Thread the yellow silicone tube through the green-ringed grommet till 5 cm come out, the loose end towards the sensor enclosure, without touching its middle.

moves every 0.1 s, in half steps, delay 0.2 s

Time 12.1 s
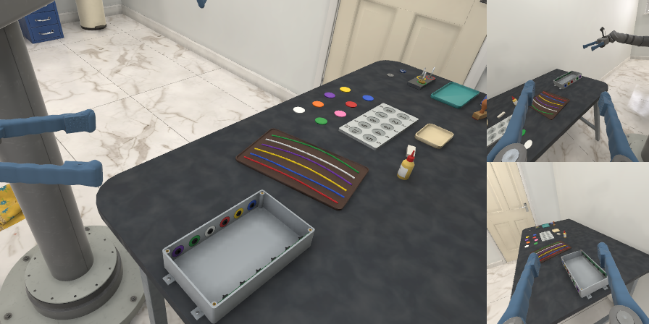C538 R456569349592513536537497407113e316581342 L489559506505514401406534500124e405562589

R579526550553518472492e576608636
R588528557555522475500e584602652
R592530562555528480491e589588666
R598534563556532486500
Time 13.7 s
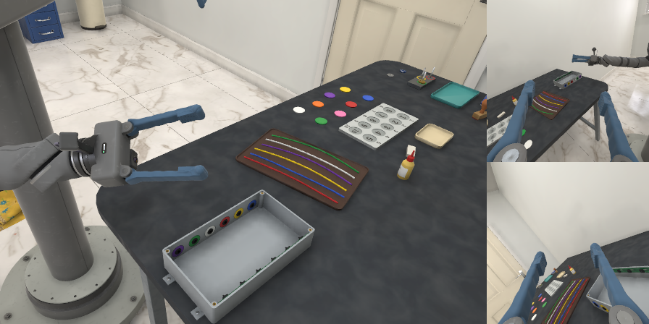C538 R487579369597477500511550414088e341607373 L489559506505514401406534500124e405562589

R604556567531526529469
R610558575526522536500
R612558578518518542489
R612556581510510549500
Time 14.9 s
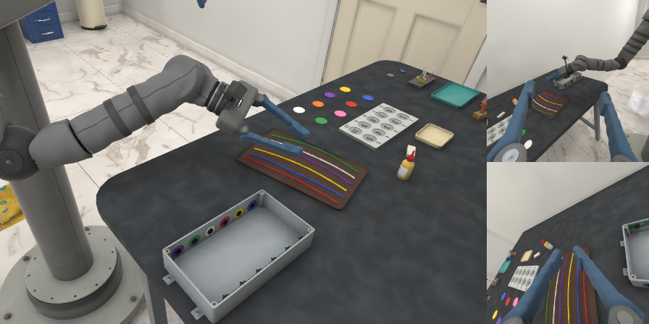C538 R536602401589541478460544420022e403599380 L489559506505514401406534500124e405562589

R559538539470492559500
R552546529474494553500
R546556518478498544500
R540570508485498531500e556426579
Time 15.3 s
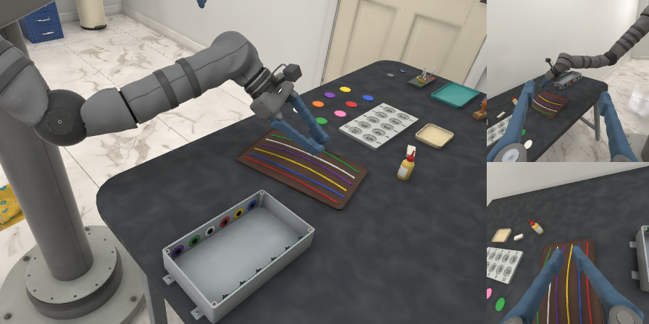C538 R547609409572564474455516412017e424585388 L489559506505514401406534500124e405562589

R538580500492500518497e540440570
R529578496
R522564495
R512542498
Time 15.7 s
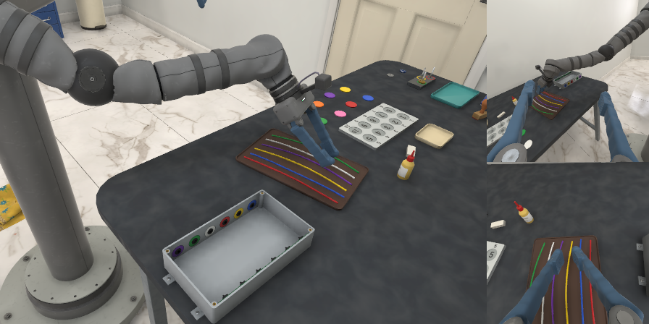C538 R554620410561573469454500411017e436571401 L489559506505514401406534500124e405562589

R506524499
hold
hold
hold
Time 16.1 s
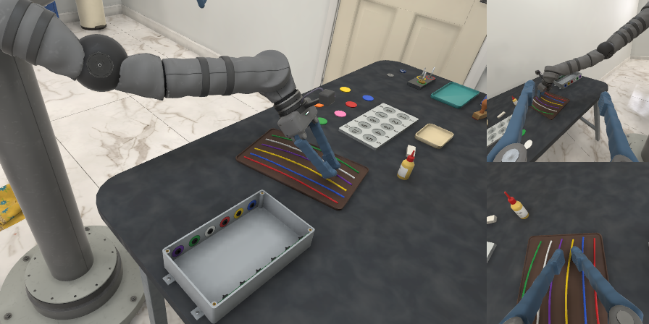C538 R556626410560573468454500411014e438566406 L489559506505514401406534500124e405562589

hold
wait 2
R501500497500498500500
R503504496
R504506495501496502500
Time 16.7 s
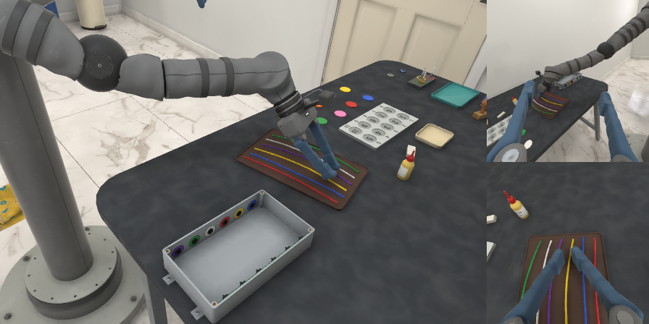C538 R556627410560573469454500411014e438566406 L489559506505514401406534500124e405562589

R505510497501496502500
R504512498501496502500
R504514498
R502512499500498500500
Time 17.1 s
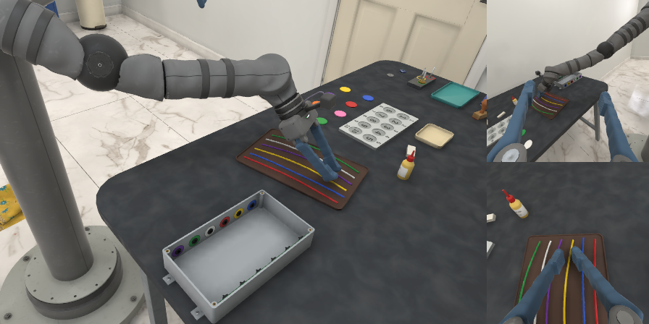C538 R557628409560574470456500410014e438566405 L489559506505514401406534500124e405562589

R502512499
R500512500
R500514500
R500516500
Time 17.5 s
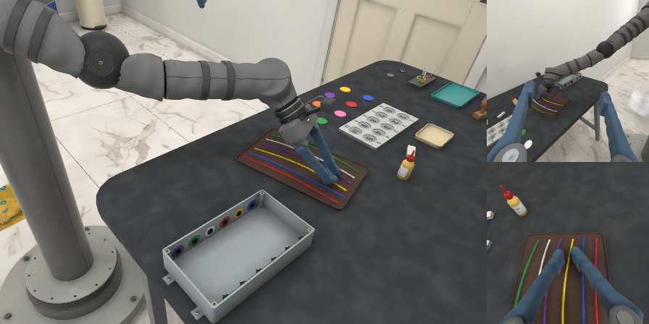C538 R557630409561574471456500410014e439565406 L489559506505514401406534500124e405562589

R500500500
hold
R497500499
hold
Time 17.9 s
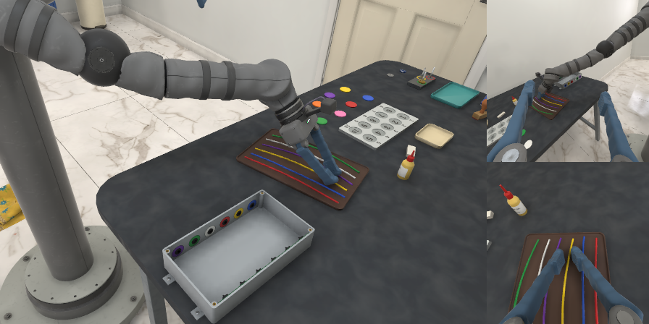C538 R558630409561574471457500410014e439564407 L489559506505514401406534500124e405562589

hold
hold
R499504498
R500506500500500500486
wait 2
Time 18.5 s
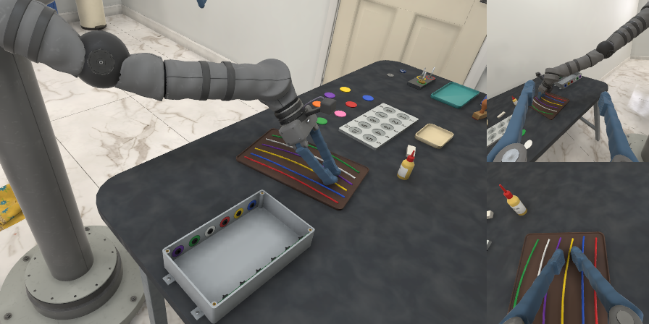C538 R557630409561574471457500410014e439565406 L489559506505514401406534500124e405562589

R500506500
hold
hold
hold
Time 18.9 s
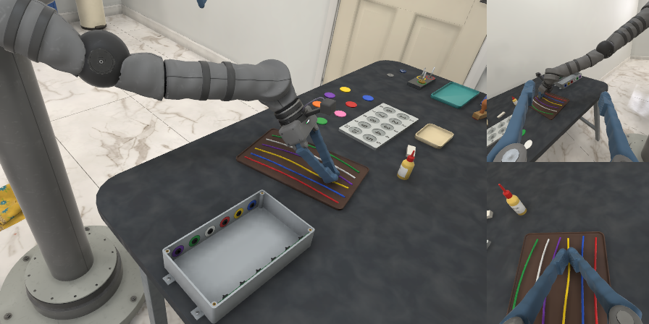C538 R557630409561574471457500410000e439565406 L489559506505514401406534500124e405562589

hold
R494492501
R488476504
R475446509
R460420510500502500500
R436408507500504500500e462562446
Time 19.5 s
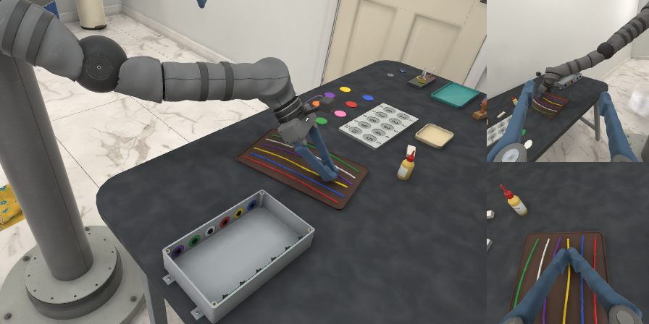C538 R556628409561574471457500410000e438567405 L489559506505514401406534500124e405562589

R410410496500508500500e456562435
R386428486500510500500e449564425
R371446476500512500500e443562424
R365462468499514503500e443554424
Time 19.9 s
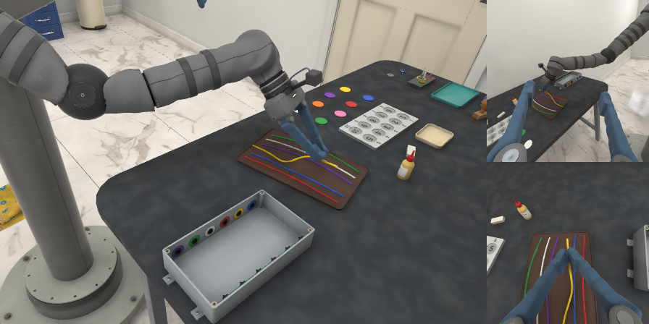C538 R546614410561573469454500411000e432577398 L489559506505514401406534500124e405562589

R362470463499516503500e445544423
R361478461499518503500e447536422
R361486457501518502500e446528420
R363496451501520502500e445524418
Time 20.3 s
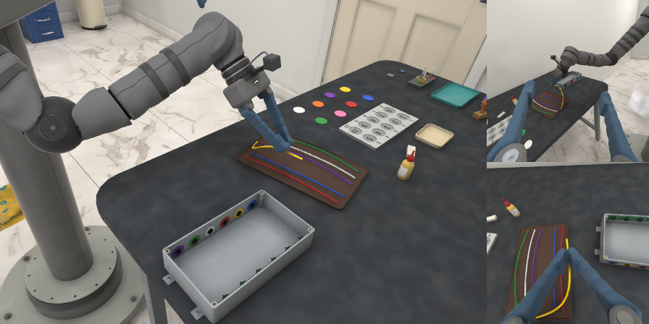C538 R524607405558573465448500414000e422586385 L489559506505514401406534500124e405562589

R364506446499520503500e440520419
R367520442499518503500e436518419
R369532439499518503500e427516419
R375542436499518503500e418516424
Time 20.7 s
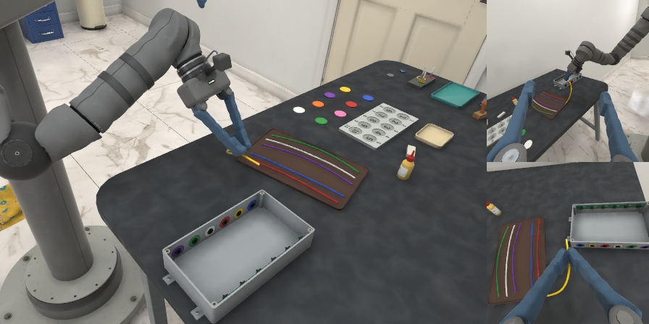C538 R502607397555573460440501420000e412591371 L489559506505514401406534500124e405562589

R377550432499520503500e412516429
R382556429499520503500e404514436
R391558429499518503500e400512440
R423560428498514501500e409510453
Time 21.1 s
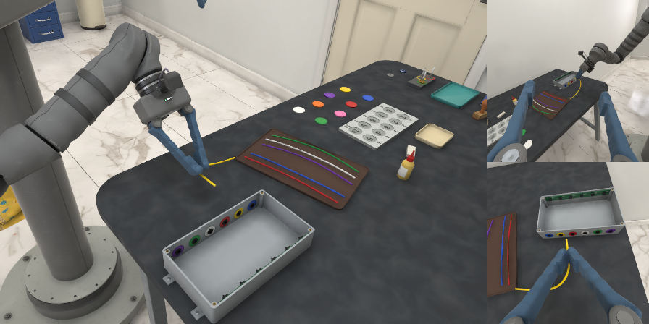C538 R482613387551574455433501426000e399595359 L489559506505514401406534500124e405562589

R458558430498512501500
R494550438
R517540448
R527524461
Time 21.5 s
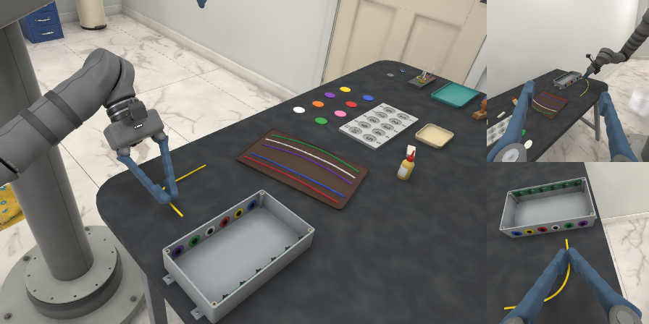C538 R470623375547574451428500431000e384597351 L489559506505514401406534500124e405562589

R525514471
R516506483
hold
R503500496
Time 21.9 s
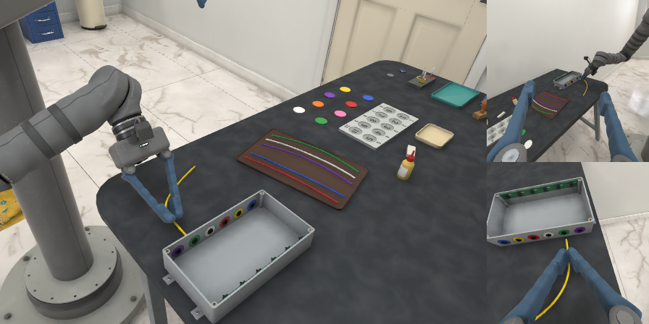C538 R474627369546574450427500432000e381597350 L489559506505514401406534500124e405562589

hold
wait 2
R502498499
R504496500
R506496499
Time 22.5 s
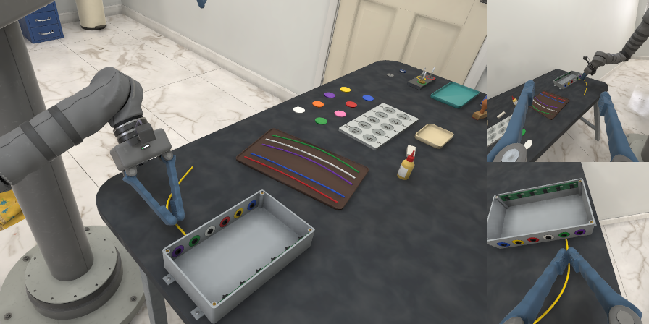C538 R474627368546574450427500432000e380597350 L489559506505514401406534500124e405562589

R506496499
R506496499
hold
hold
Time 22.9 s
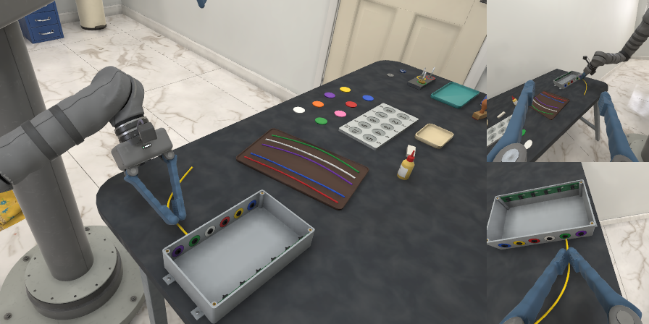C538 R475626368546574450427500432000e381597350 L489559506505514401406534500124e405562589

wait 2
R501502497
R504502495
R505502493
R506500494
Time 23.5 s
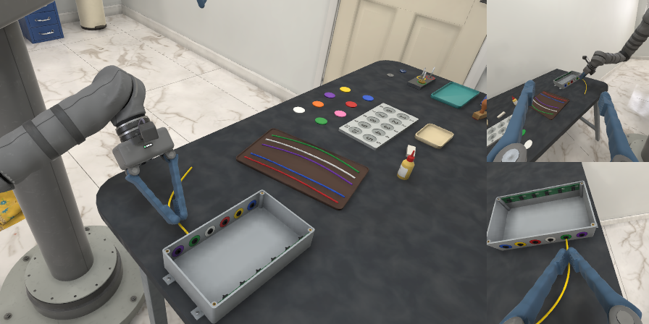C538 R476626368546574450427500432000e382597350 L489559506505514401406534500124e405562589

R506500494
hold
hold
hold
